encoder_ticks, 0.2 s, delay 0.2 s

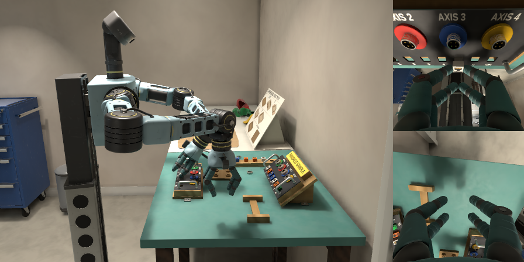R joints 104 93 -109 122 87 -86 -145, 364 -390 111, 0 0 -100, -99 11 0, 38, tips 18 -27 131, 19 27 131, -19 26 131, -19 -26 131. L joints 80 -8 -101 74 -62 92 -22, 267 -92 69, -59 14 -79, -22 -98 -1, 14, tips 19 14 131, 19 -16 131, -19 -8 129, -19 8 128. Torso joints 722. Base. Camera 115 -1324 561, 18 95 -26, 98 -19 -3
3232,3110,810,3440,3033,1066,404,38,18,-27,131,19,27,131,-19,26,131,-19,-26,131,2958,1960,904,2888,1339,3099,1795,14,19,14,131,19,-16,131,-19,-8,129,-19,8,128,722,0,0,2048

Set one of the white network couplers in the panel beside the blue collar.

3232,3110,810,3440,3033,1066,404,38,18,-27,131,19,28,131,-19,27,131,-19,-26,131,2953,1958,900,2883,1335,3096,1791,0,19,9,130,19,-7,128,-19,-8,128,-19,7,128,722,0,0,2048
